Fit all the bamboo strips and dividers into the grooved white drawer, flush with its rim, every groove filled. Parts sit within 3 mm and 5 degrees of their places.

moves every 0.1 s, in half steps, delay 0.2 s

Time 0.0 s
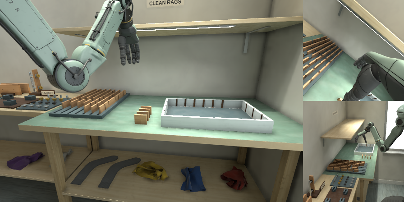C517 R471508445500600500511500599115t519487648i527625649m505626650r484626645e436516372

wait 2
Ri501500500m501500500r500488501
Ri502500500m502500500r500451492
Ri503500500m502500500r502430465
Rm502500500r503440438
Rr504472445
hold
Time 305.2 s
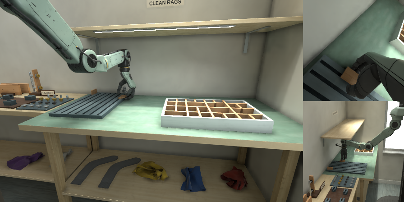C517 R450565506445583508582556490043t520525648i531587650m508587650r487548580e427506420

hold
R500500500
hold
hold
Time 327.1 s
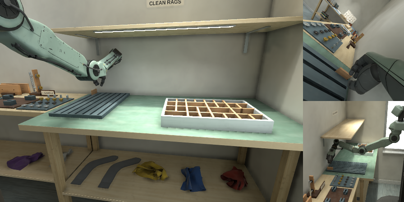C517 R398551537486597521404481521016t520538649i530573650m508574650r487549581e422518441

R482526497
R496518498500498500500
hold
hold
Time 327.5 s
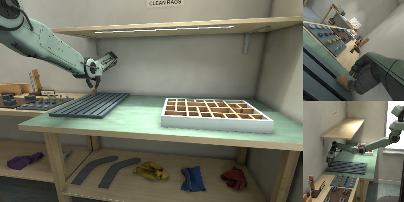C517 R389556536483597520403480511016t520538649i530573650m508574650r487548580e417515443

hold
R502512502
R502524504
R500526502
R500522500
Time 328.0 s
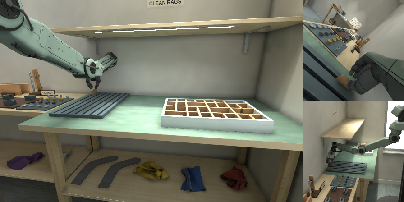C517 R389557537483597520402481510016t520538649i530573650m508574650r487548580e417515443

R500516500
R500508500
R500504500
hold
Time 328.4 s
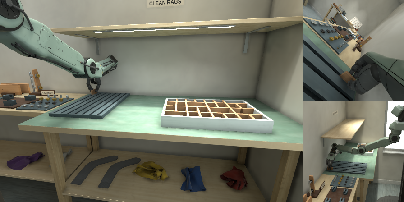C517 R389562537483597520402481510016t520538649i530573650m508574650r487548580e417515443

hold
hold
Rt499503500i500497500m500496500
Rt499504500i500495500m500494500
Rt500504500m500494499
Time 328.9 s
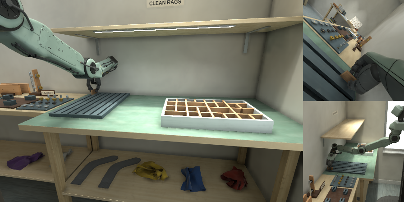C517 R389562537483597520402481510016t520538649i530573650m508574650r487548580e417516443

Rt500504500i500495500m500494499
Rt500504500i500495500m500494500
Rt500499500i500496500m499500500
Rt501506498i500498498m499498498r500500499
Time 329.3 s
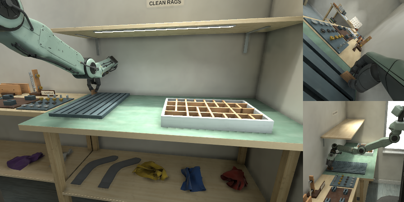C517 R389562537483597520402481510006t519542649i530568650m509567650r487548580e417516443

Rt501513496i499496498m499496497r500500496
Rt502517494i499495497m500494496
Ri499493498m500494497r500500496
Rm500493497r500500497
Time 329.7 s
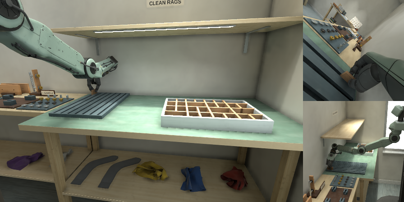C517 R389562537483597520402481510004t519543648i531567650m508567649r487548578e417516443

Rr500500497
Rt501514496r500500497
Ri498493497r500500497
Rr500501497
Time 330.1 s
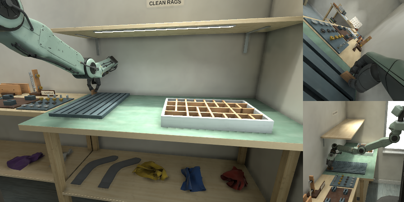C517 R389562537483597520402481510004t520544648i531567650m509567649r487548574e417516443

Rr500497499
Rr500497499
hold
Rr500499500
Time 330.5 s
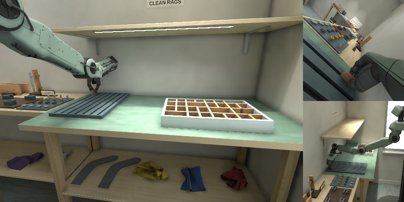C517 R389562537483597520402481510004t520543648i531567650m509567649r487547571e417516443

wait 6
R500494500
R500490500
R500482500
R500474500
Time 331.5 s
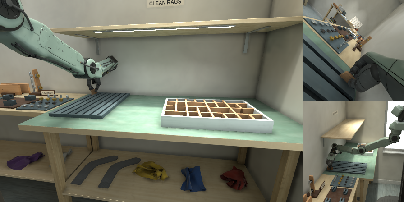C517 R389562537483597520402481510004t520543648i531567650m509567649r487545571e417516443

R500466500
R500464500
R500464500
R504466500500502500500
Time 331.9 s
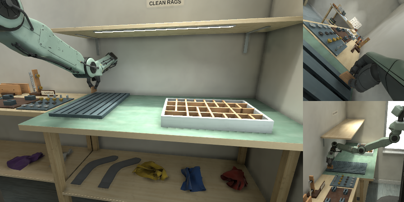C517 R389555537483597520402481510004t520543648i531567650m509567649r487545571e417515443

R522470499500508500500
R548474498500516500500
R580482497500526500500
R604492496500534500500
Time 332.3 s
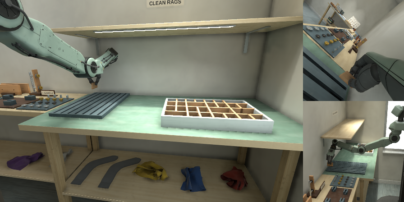C517 R393548537484597521403481515004t520543648i531567650m509567649r487545571e418515443

R616498496500538498500
R618500494500538498500
R620502493500540498500
R621500489500540498500
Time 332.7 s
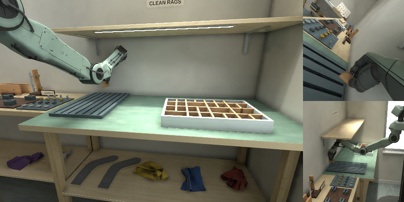C517 R416547536491597524410481540004t520543648i531567650m509567649r487545571e427522437

R619500487500542498500
R619500483500542498500
R619500481500542498500
R617500476500542496500
